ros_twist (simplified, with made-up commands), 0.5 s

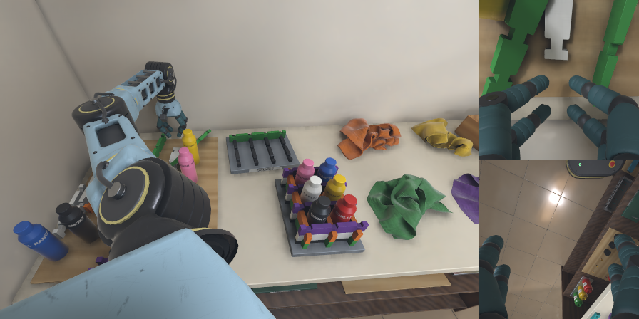R 379 -284 1163, 0 0 -100, 0 100 0, 112, tips 19 -66 131, 19 66 131, -19 66 131, -19 -66 131. L 179 768 954, -1 0 -100, -91 42 1, 20, tips 18 18 131, 19 -18 131, -19 -17 131, -19 17 131. Base. Head 62 45. Camera 90 74 1453, 33 63 -70, 88 -47 0

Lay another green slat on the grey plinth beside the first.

right_twist: {linear: {x: 0.000, y: 0.000, z: 0.000}, angular: {x: 0.00, y: 0.00, z: 0.00}}
right_gripper: {position: 0.112}
right_thumb: {thumb_x: 0.000, thumb_y: 0.000, thumb_z: 0.000}
right_index: {index_x: 0.000, index_y: 0.000, index_z: 0.000}
right_middle: {middle_x: 0.000, middle_y: 0.000, middle_z: 0.000}
right_ring: {ring_x: 0.000, ring_y: 0.000, ring_z: 0.000}
left_twist: {linear: {x: 0.089, y: -0.045, z: 0.032}, angular: {x: 0.21, y: 0.44, z: -0.44}}
left_gripper: {position: 0.019}
left_thumb: {thumb_x: 0.000, thumb_y: 0.006, thumb_z: 0.002}
left_index: {index_x: 0.000, index_y: -0.008, index_z: 0.002}
left_middle: {middle_x: 0.000, middle_y: -0.012, middle_z: 0.004}
left_ring: {ring_x: 0.000, ring_y: 0.012, ring_z: 0.004}
cmd_vel: {linear: {x: 0.000, y: 0.000}, angular: {z: 0.000}}
head: {pan: 0.00, tilt: 0.00}
